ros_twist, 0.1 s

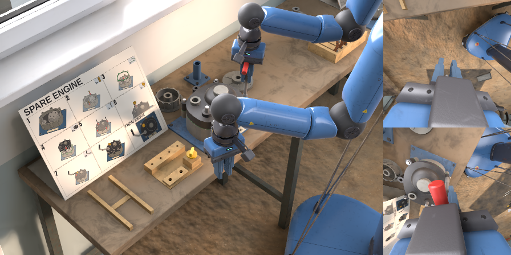R 452 -33 199, 0 0 -100, -100 -2 0, 10. L 440 355 187, 0 0 -100, -74 -67 0, 19. Base. Camera 245 1430 1402, 18 -70 -70, -97 -25 0

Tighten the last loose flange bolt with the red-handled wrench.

right_twist: {linear: {x: -0.002, y: 0.008, z: 0.040}, angular: {x: 0.00, y: 0.00, z: 0.00}}
right_gripper: {position: 0.000}
left_twist: {linear: {x: 0.000, y: 0.000, z: 0.000}, angular: {x: 0.00, y: 0.00, z: 0.00}}
left_gripper: {position: 0.019}
cmd_vel: {linear: {x: 0.000, y: 0.000}, angular: {z: 0.00}}
